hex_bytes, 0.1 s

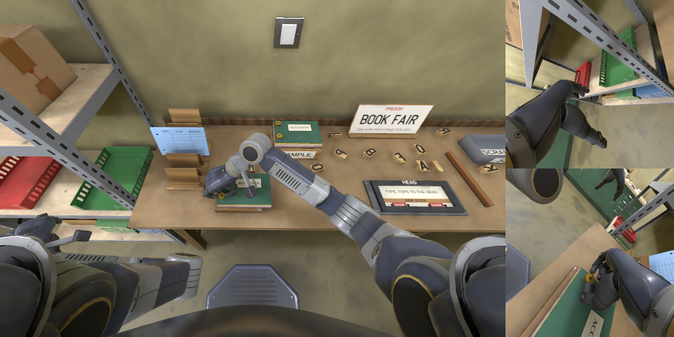R -102 570 271, 0 100 0, -99 0 -16, 12, tips 19 29 106, 17 66 109, 6 45 69, -10 42 62, -22 40 56. L -542 543 124, -34 94 -6, 51 13 -85, 96, tips 15 12 123, 21 -106 124, 4 -106 125, -13 -107 122, -28 -104 102. Base. Head 0 56. Camera 628, 0 83 56, 100 0 0

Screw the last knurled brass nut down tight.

800800800800800800E277BB80E80183B7E9804800800800800800800800800800800800800800800800000800800800800800800800800800800800800800800800800800800800800
